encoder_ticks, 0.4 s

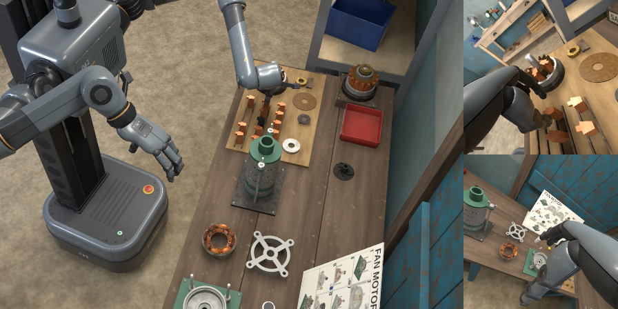R joints 39 101 0 128 97 -86 48, 478 -289 1184, 0 0 -100, 100 0 0, 96, tips 17 -13 122, 29 106 124, 6 107 125, -18 107 121. L joints 92 60 -102 98 91 -102 166, 561 294 886, -1 0 -100, 39 -92 -1, 18, tips 16 -23 124, 26 -70 125, 6 -43 75, -13 -40 67. Torso joints 591. Base. Camera 879 -875 2143, -21 56 -80, 91 41 5
2490,3201,2047,3502,3146,1073,2596,96,17,-13,122,29,106,124,6,107,125,-18,107,121,3095,2732,886,3168,3088,893,3935,18,16,-23,124,26,-70,125,6,-43,75,-13,-40,67,591,0,0,2048

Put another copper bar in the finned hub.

2488,3201,2049,3502,3146,1074,2596,96,17,-13,122,29,106,124,6,107,125,-18,107,121,3070,2717,879,3161,3070,914,3942,5,17,-32,124,24,-59,125,6,-44,74,-13,-40,67,591,0,0,2048
